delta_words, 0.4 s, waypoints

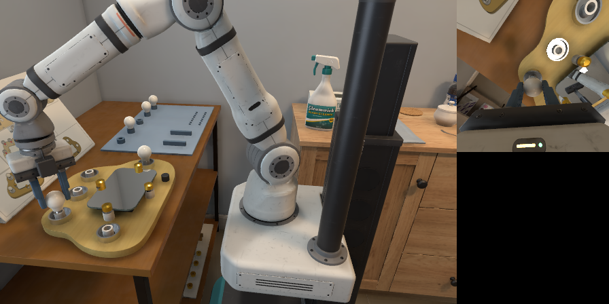R -385 403 557, 1 100 0, 75 0 66, 38. Base. Camera 1261, 0 46 89, 100 0 0

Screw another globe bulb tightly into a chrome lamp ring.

R down 1 cw 58 close 10 B500500500
